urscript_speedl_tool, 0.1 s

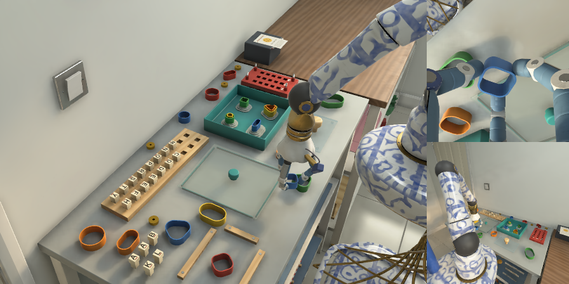R 212 801 823, -1 100 0, -100 -1 8, 36, tips 0 -26 146, 23 13 147, -22 13 146. Base. Camera 864, 1 64 77, 100 -2 0

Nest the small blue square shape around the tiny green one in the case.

speedl(in_tool([-0.235, 0.114, -0.036, -0.01, -0.03, 1.24]), a=5)
rq_move(217)
set_thumb([0.000, 0.000, 0.000])
set_index([0.000, 0.000, 0.000])
set_middle([0.000, 0.000, 0.000])
set_base([0.000, 0.000, 0.00])
